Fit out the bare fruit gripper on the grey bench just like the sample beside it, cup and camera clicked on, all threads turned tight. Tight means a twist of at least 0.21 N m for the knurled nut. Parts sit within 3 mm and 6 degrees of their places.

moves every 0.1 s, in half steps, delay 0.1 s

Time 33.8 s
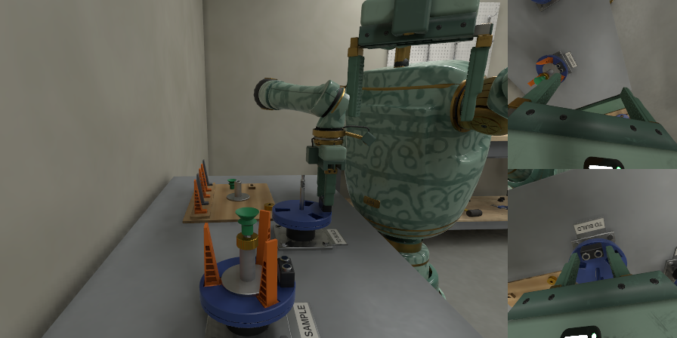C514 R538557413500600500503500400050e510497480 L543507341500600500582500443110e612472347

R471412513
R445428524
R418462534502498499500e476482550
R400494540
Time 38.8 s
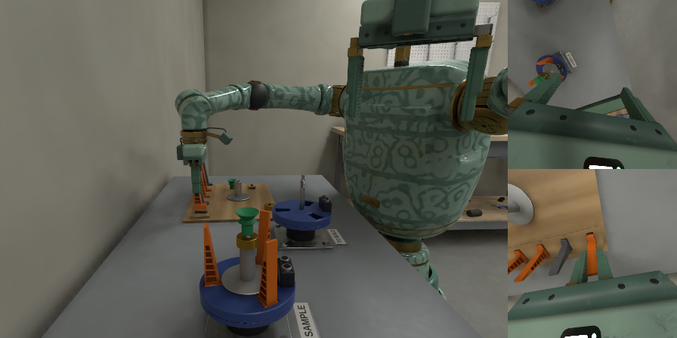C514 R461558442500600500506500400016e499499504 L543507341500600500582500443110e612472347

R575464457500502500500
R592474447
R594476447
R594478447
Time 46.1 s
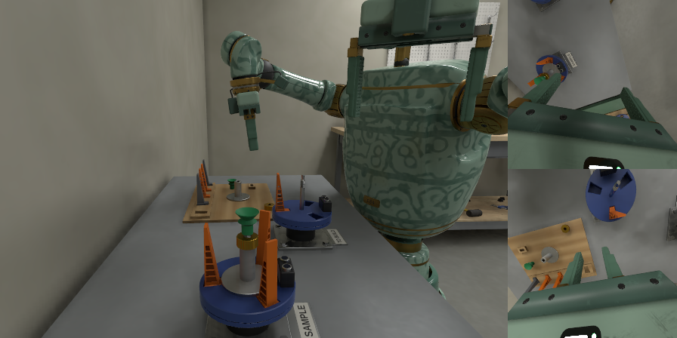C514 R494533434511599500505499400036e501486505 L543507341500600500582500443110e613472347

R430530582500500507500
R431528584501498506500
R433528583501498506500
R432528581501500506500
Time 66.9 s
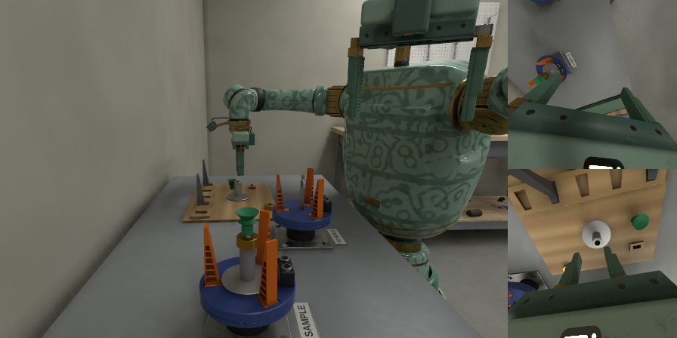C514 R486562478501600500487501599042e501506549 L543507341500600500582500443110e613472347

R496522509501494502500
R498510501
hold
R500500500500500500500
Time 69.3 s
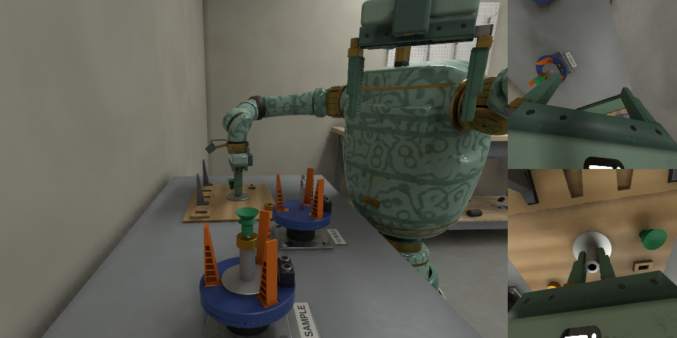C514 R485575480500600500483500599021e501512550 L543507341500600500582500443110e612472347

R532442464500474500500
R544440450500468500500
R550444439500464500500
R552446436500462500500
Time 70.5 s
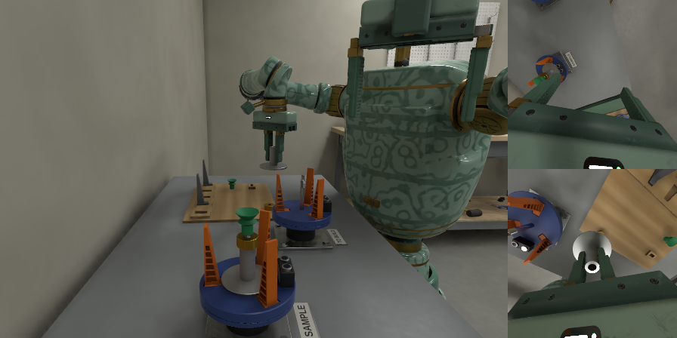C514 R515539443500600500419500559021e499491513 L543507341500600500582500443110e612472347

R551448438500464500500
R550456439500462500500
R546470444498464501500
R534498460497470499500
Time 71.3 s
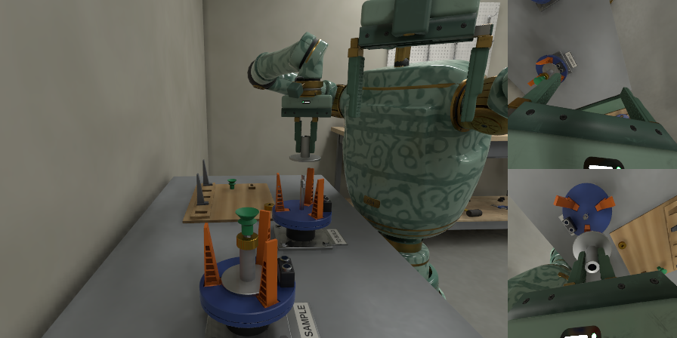C514 R528535426501600500403500523021e505486495 L543507341500600500582500443110e612472347

hold
hold
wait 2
R501500502
hold
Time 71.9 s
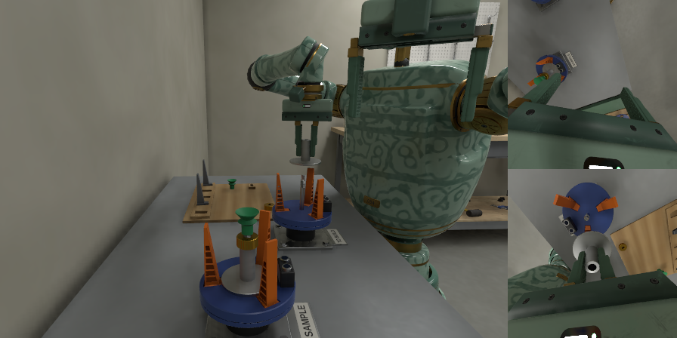C514 R529536427500600501403500523021e505486494 L543507341500600500582500443110e612472347

hold
hold
R497500483
R491504466
R487506447498500501500
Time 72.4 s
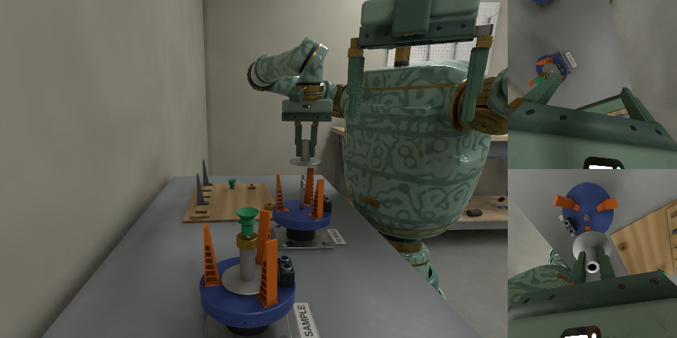C514 R528537423501600501403501523021e506486492 L543507341500600500582500443110e612472347

R484510439
R489514451
R494522471
R498524489
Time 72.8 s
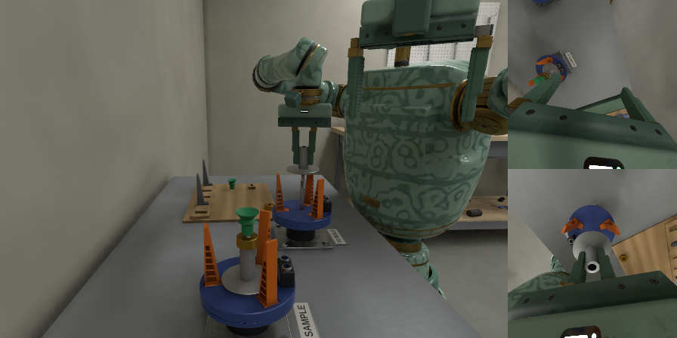C514 R525539414500600500403500523021e509488484 L543507341500600500582500443110e612472347

R499528498
R500534500
R501544502
R501556502
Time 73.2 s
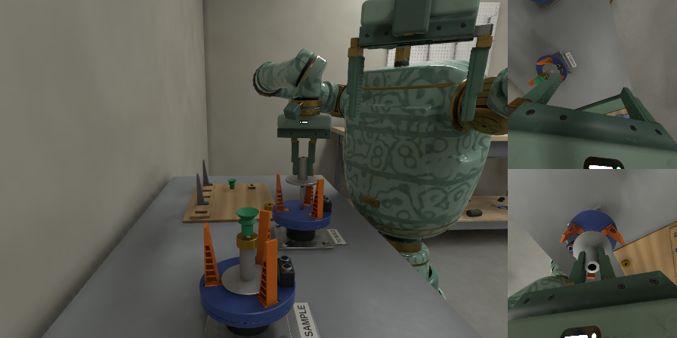C514 R525547413500600500403500523021e509493484 L543507341500600500582500443110e612472347

R500564500
R500554500
R500540500
R501526502
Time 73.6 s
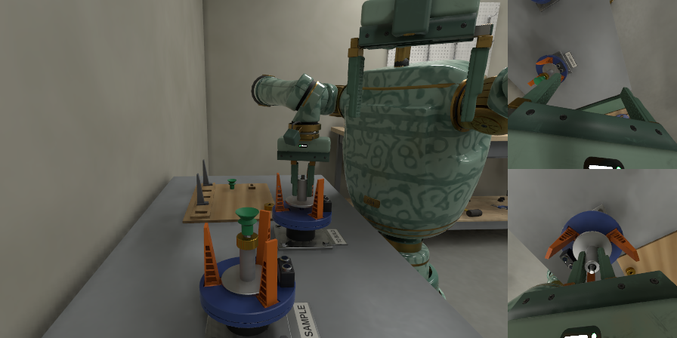C514 R525558413500600500403500523021e508500483 L543507341500600500582500443110e612472347

R501518502
R501508502
hold
hold
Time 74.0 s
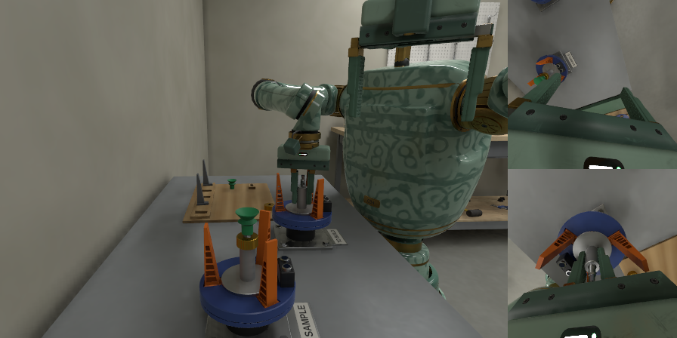C514 R525561413500600500403500523021e508501483 L543507341500600500582500443110e612472347

R501506502499500498515
hold
hold
R500500500500500500500
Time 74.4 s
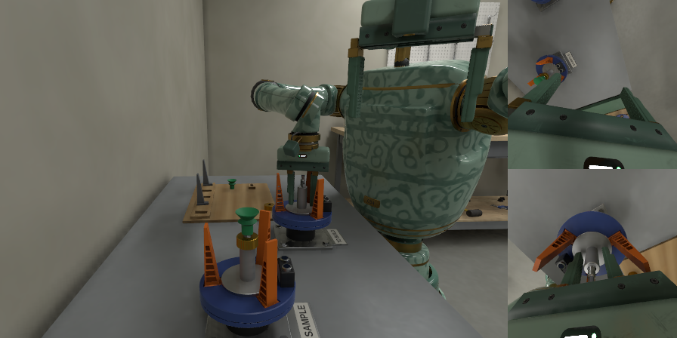C514 R525562413500600500403500523036e507502483 L543507341500600500582500443110e612472347

R503494501
R503480501500498500500
R500462500500494500500
R498434501500488500500
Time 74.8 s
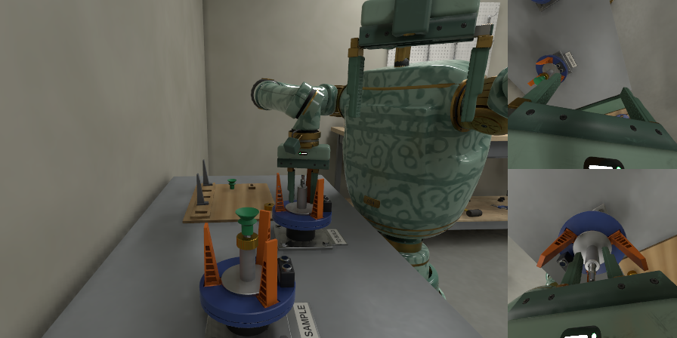C514 R525558413500600500402500521036e508499483 L543507341500600500582500443110e612472347

R500410500500480500500
R499400503500476500500e509444504
R500406507500472500510e510446505
R494426518500468500500
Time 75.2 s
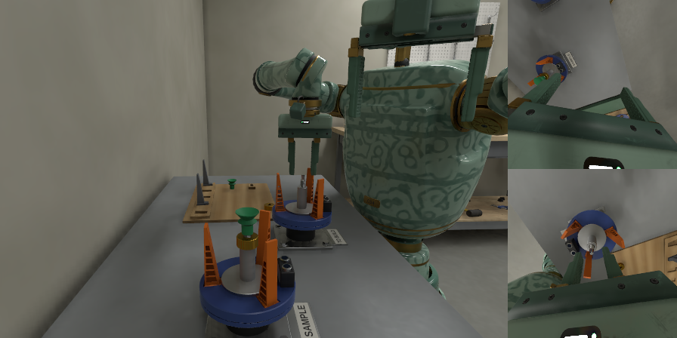C514 R525539414500600500400500504036e509487484 L543507341500600500582500443110e612472347

R492452529500464500500
R487488541502460499500
R482514548502460499500
R480536552500460500500
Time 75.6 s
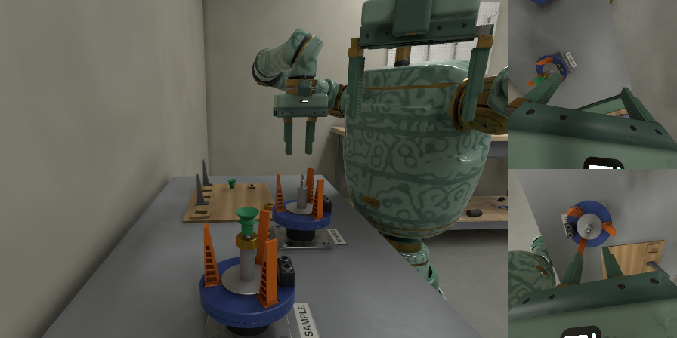C514 R521535422500600500404500473046e507483492 L543507341500600500582500443110e613472347

R480548556500462500500
R481556558500462500500
R481558558500460500500
R481558558502460499500
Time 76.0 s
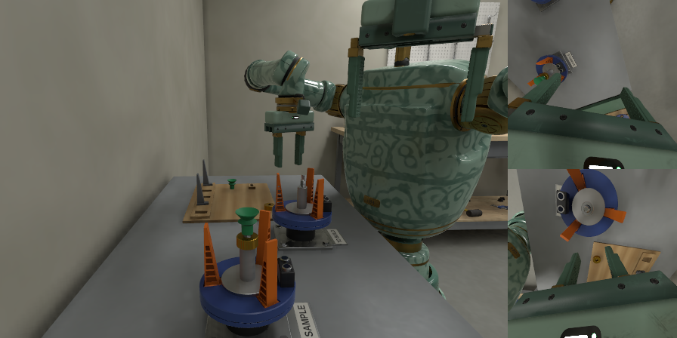C514 R518546433500600500413500450046e501489503 L543507341500600500582500443110e613472347

R481558558502460499500
R480558559500462500500
R480558559500462500500
R481558558500460500500
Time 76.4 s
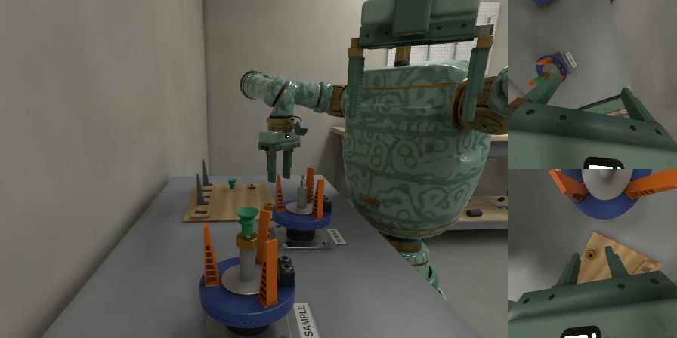C514 R513560446500600500434500425046e498494515 L543507341500600500582500443110e613472347

R482558555500460500500
R486556546502466499500
R489550532500474500500
R494540518500484500500
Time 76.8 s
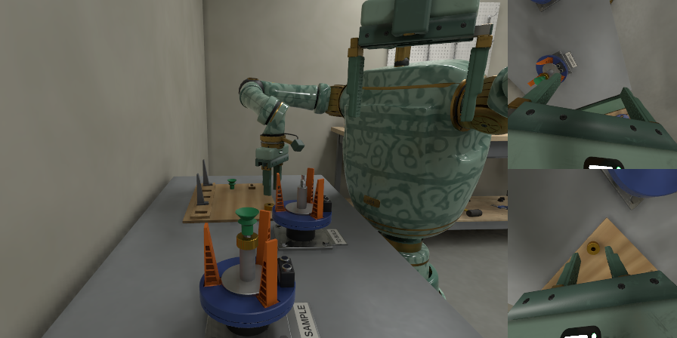C514 R510570454500600500451500413046e497500524 L543507341500600500582500443110e613472347

R500526507500492500500
R501512502
hold
hold
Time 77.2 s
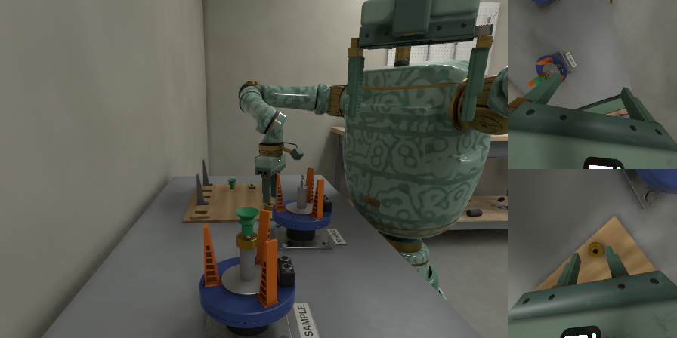C514 R510574455500600500455500411046e496501524 L543507341500600500582500443110e613472347

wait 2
R496506498
R491516496
R492524495
R496526498
R500520500
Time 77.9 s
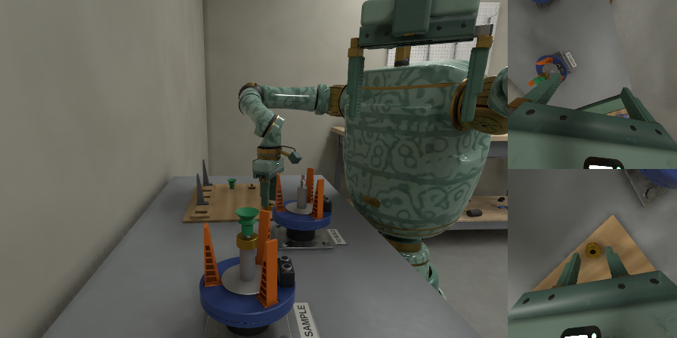C514 R508578454500600500455500411046e496504523 L543507341500600500582500443110e613472347

R500512500
hold
hold
R501500502500500500460
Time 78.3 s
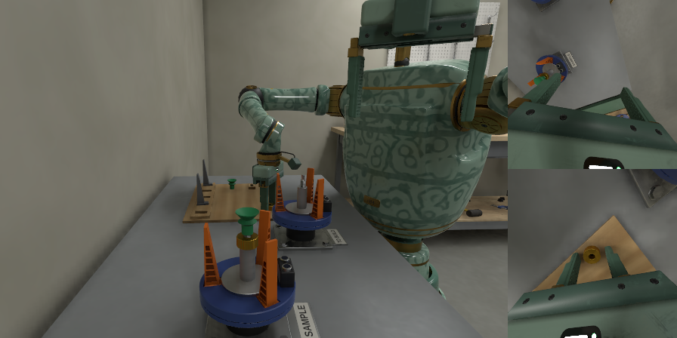C514 R508580454500600500455500411046e496505523 L543507341500600500582500443110e613472347

R501500502500500500460
R501500502500500500460
hold
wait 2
R500482500500496500500
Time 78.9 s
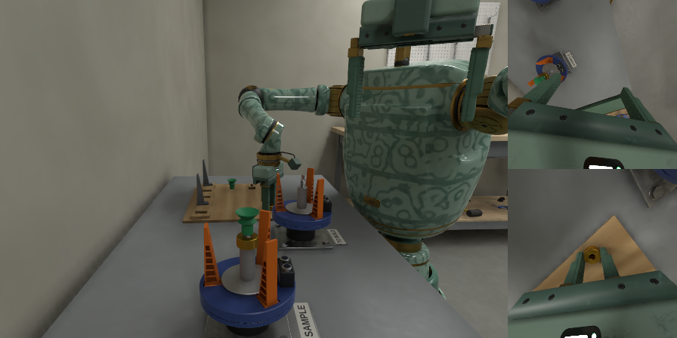C514 R508580454500600500455500411029e496505523 L543507341500600500582500443110e613472347

R501464497500492500500
R507448484500480500500
R513442471500470500500
R516442460500462500500
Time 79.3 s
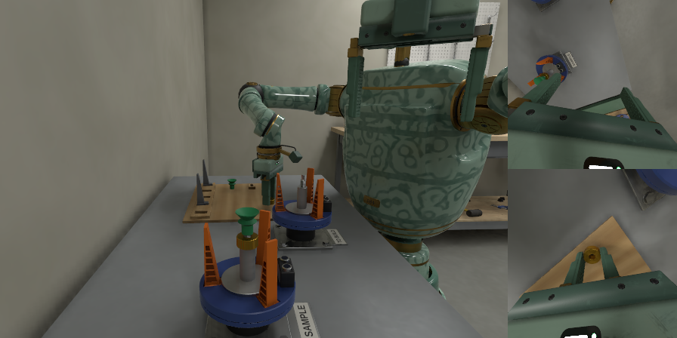C514 R509572452500600500464500407029e497499520 L543507341500600500582500443110e612472347

R518444456500460500500
R521446454500460500500
R521448454500460500500
R520448455500460500500
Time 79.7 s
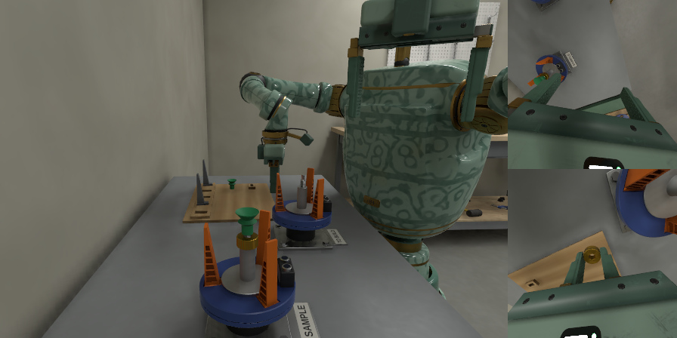C514 R513560442500600501495501400029e499491511 L543507341500600500582500443110e612472347

R519446454498460501500
R519448454498462501500
R520448455500462500500
R519448454500460500500
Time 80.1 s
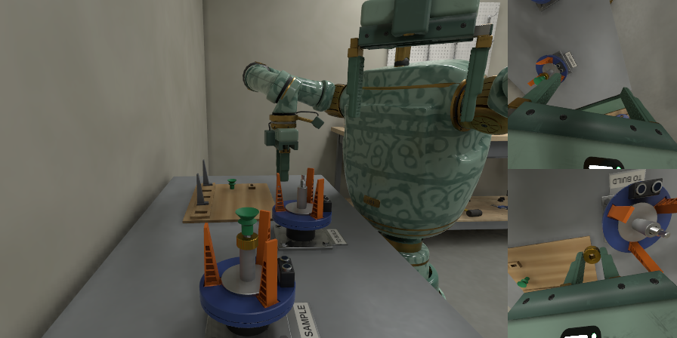C514 R517550433499600500520500402029e502484502 L543507341500600500582500443110e612472347

R519448454500460500500
R520448455500462500500
R520446455500462500500
R517448455497460499500
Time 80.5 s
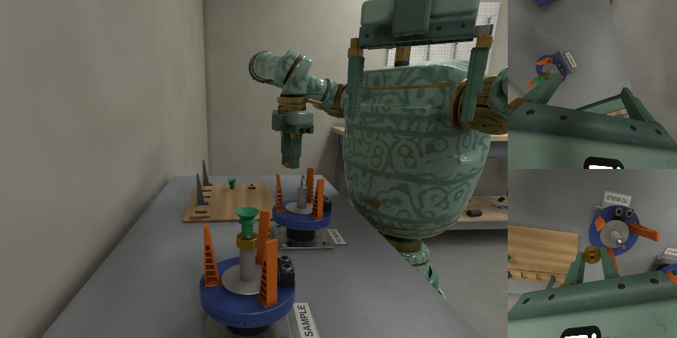C514 R520539424500600501547501412029e508478493 L543507341500600500582500443110e612472347

R518450456497460499500
R517464462500462500500
R515480467500468500500
R509500480500476500500
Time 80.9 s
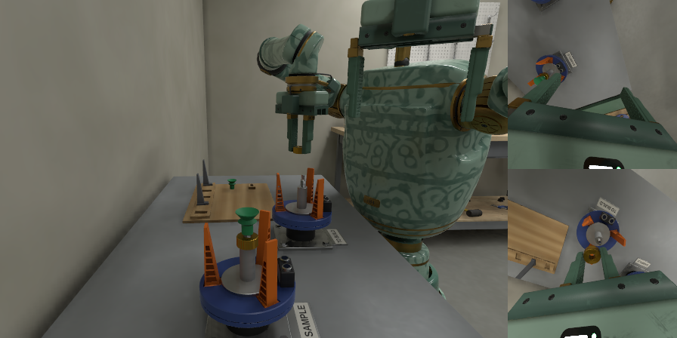C514 R524530414500600500572500430029e514474486 L543507341500600500582500443110e612472347

R503512493498486501500
R500512500
hold
hold
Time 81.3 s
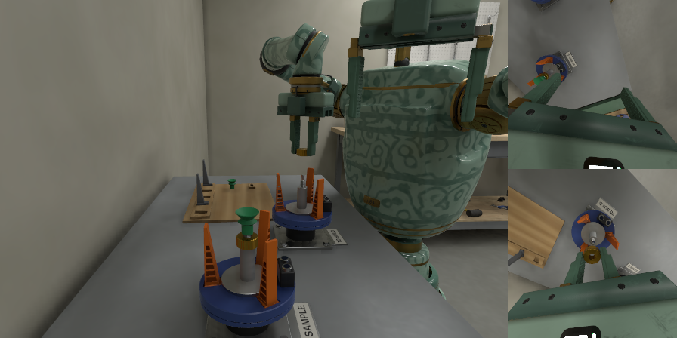C514 R525532413500600500576500435029e514475485 L543507341500600500582500443110e612472347

hold
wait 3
R502514499
R503532498
R504544500
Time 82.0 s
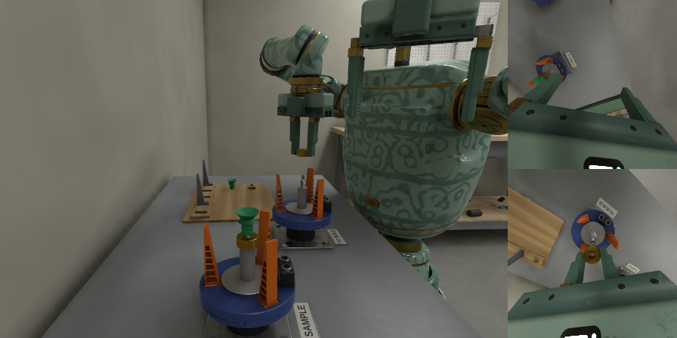C514 R525536413500600500576500435029e514477484 L543507341500600500582500443110e613472347

R503544501
R503538501
R500530500
R501526502
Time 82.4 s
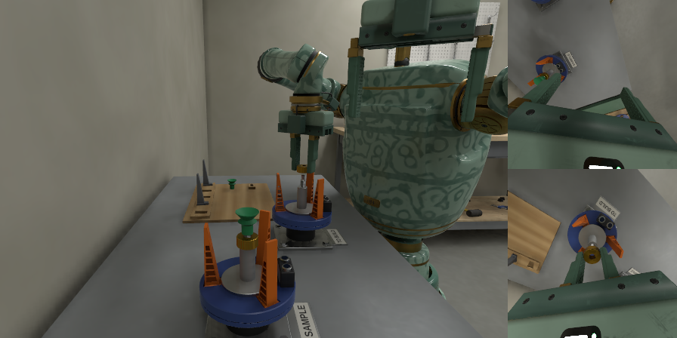C514 R525543412500600500576500435029e512482483 L543507341500600500582500443110e613472347

R501522502
R503520501
R503518501
hold
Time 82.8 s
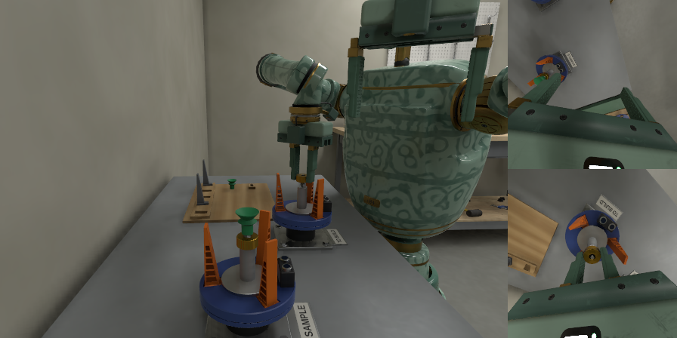C514 R525548412499600500576500435029e511484483 L543507341500600500582500443110e612472347

R504502502
hold
hold
R504502502502534499500
R503502501502568499500e496516498
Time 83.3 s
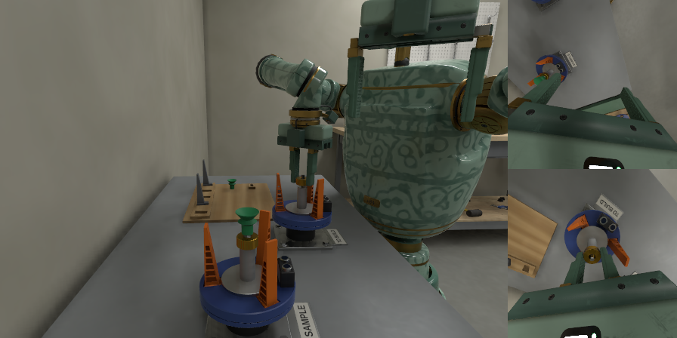C514 R525549412499600500575500433029e511484483 L543507341500600500582500443110e612472347

R503502501500594500500
R503502501500606500500
R503502501500612500500
R503502501500614500500
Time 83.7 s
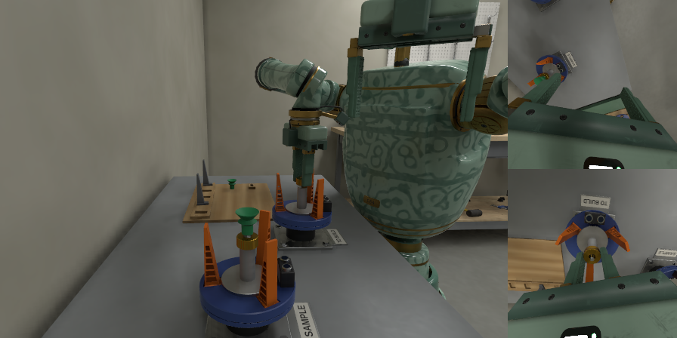C514 R525549413500600500515500401029e510487483 L543507341500600500582500443110e612472347

R502502499500614500500
R503502498500612500500
R503502498500612500500
R502502496500612500500
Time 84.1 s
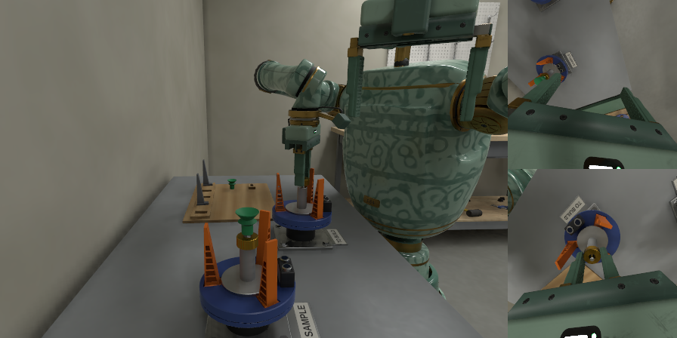C514 R525549413500600500439500421029e510489483 L543507341500600500582500443110e612472347

R502502496500614500500
R502502496500614500500e496522498
R501502495500614500500
R500502496500614500500
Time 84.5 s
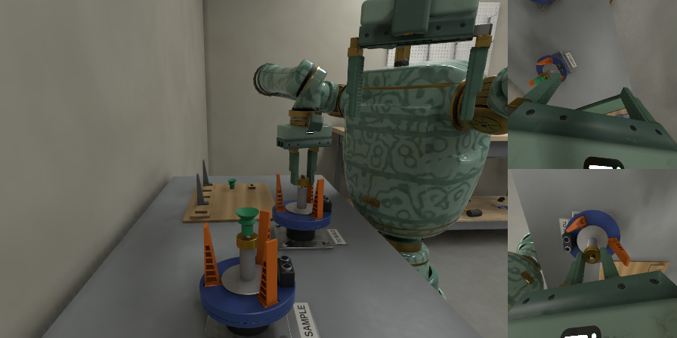C514 R525549413500600501400500500029e509492483 L543507341500600500582500443110e613472347

R500502496500614500500
R500502496498614501500
R500502496498614501500
R499500494498612501500
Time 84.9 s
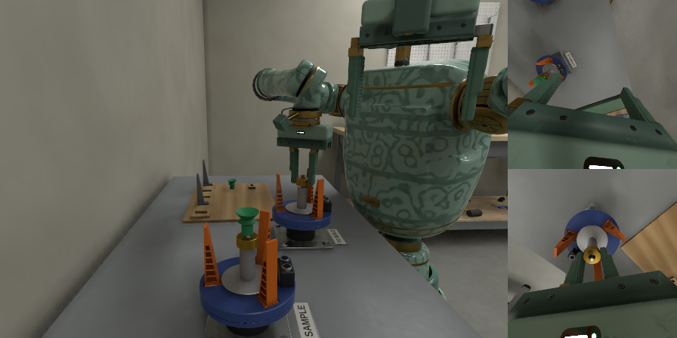C514 R525549413501600500431500573029e508495483 L543507341500600500582500443110e613472347

R497500495500614500500e498526497
R497500495500614500500
R498500497501614502500
R496500498501614502500
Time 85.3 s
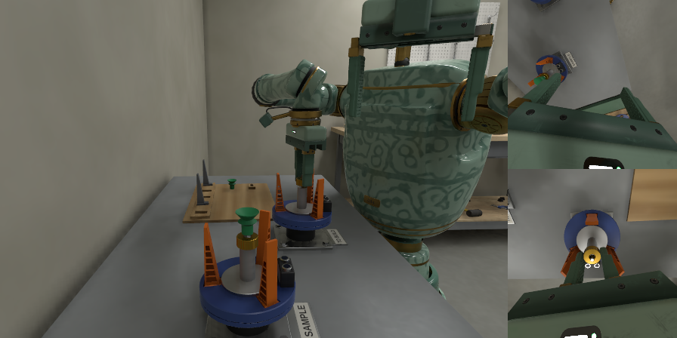C514 R525549413501600500495500600029e508500483 L543507341500600500582500443110e613472347

R496500498501614502500
R496500498501614502500
R497500499501614502500
R497500499500614500500e501530495
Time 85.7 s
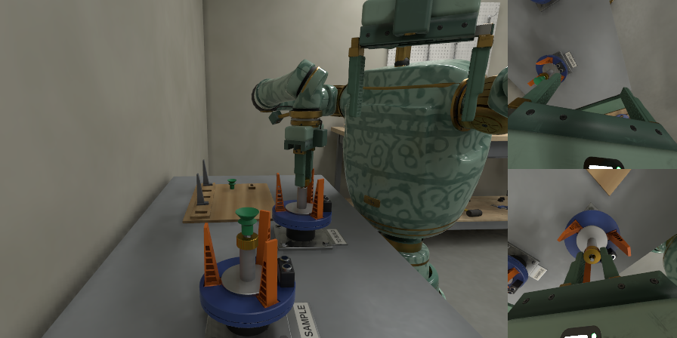C514 R525549413500600500569500572029e508504482 L543507341500600500582500443110e613472347

R497500499500614500500
R497500499500610500500
R498500501500592500500
R500500500500568500500
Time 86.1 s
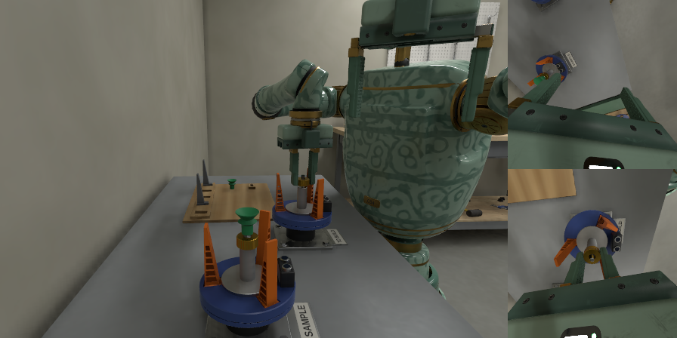C514 R525549412500600500600500502029e508509481 L543507341500600500582500443110e612472347

R500500500500538500500
R500500500500514500500
hold
hold
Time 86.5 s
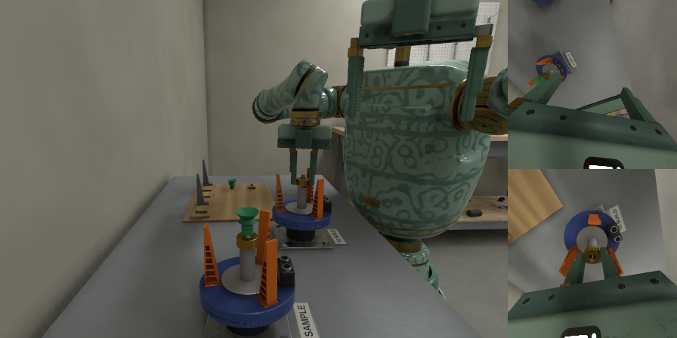C514 R525549412500600500598500478029e509511481 L543507341500600500582500443110e612472347

R500500500500500500510
R500500500500500500509
hold
hold
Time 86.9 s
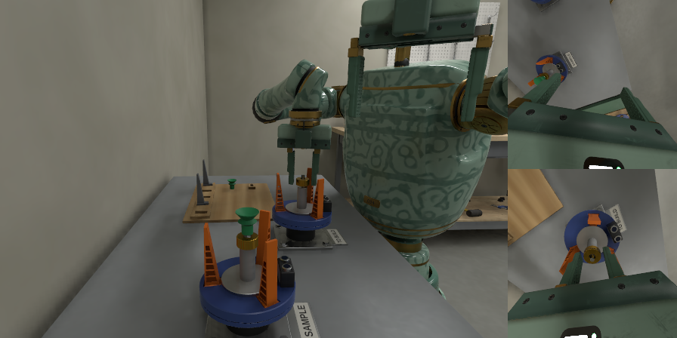C514 R525549412500600500597500478038e509511481 L543507341500600500582500443110e612472347

R501498502500474500500
R501498502500430500500
R501500502500398500500
R501500502500388500500
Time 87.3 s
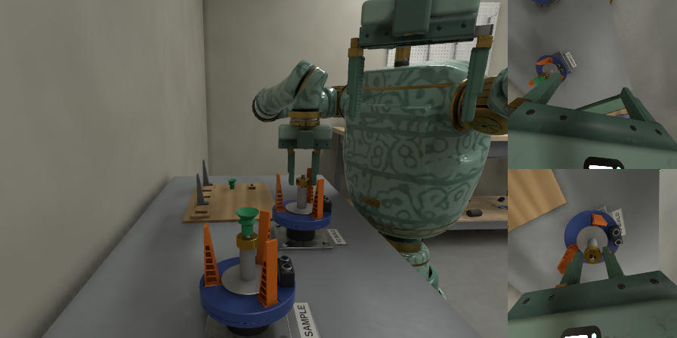C514 R525549412500600500600500510038e508508482 L543507341500600500582500443110e612472347

R501498502500386500500
R500498500498386501500e499482503
R500498500499386498500
R501500502499388498500
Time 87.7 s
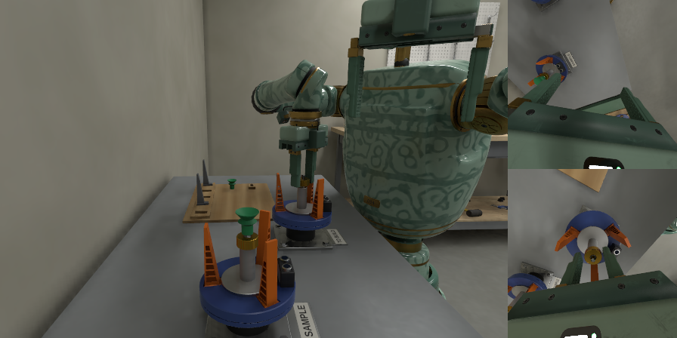C514 R525549412500600500560500580038e508503482 L543507341500600500582500443110e613472347

R501498502500386500500
R501498502500386500500
R502498499500386500500
R500500500497386499500
